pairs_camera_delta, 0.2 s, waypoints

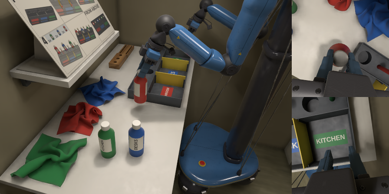R 260 -380 1370, -39 67 64, 25 -59 77, 36. L -20 -107 925, -42 75 51, -14 -61 78, 30. Base. Camera 704, 3 -79 -62

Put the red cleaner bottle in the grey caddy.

R: position x=+0 y=+0 z=+0 | L: position x=-2 y=-23 z=+14 rotation rx=-0.5 ry=+5.7 rz=+4.9 grip=-30 | base forward=+0 left=+0 turn_left=+0.0
